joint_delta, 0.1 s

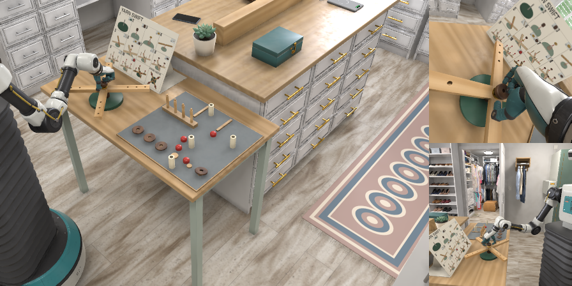R joints 14 16 97 12 -74 5, 516 -328 885, 0 -1 -100, 100 -6 0, 29, tips 16 16 107, 16 78 108, 6 44 74, -10 40 66, -21 39 60. Torso joints 407. Base. Camera -996 -1147 2088, 71 14 -69, 21 -98 2

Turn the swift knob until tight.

R524580467751489241499t500500500i500500500m500500500r500500500l500500500 B500500500
